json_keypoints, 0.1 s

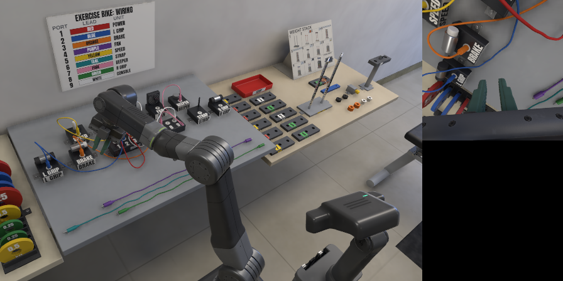R 620 217 127, 13 37 -92, -77 -55 -33, 19. Base. Camera -215 483 974, 54 -50 -68, -60 -79 12
{"arm": {"points": [605.4, 172.3, 236.8, 635.4, 228.0, 133.0, 605.5, 206.5, 120.2]}, "base": [0.0, 0.0, 0.000]}

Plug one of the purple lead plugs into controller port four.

{"arm": {"points": [570.1, 157.7, 221.3, 594.4, 223.4, 121.9, 560.6, 207.4, 110.7]}, "base": [-0.1, 0.0, 0.000]}
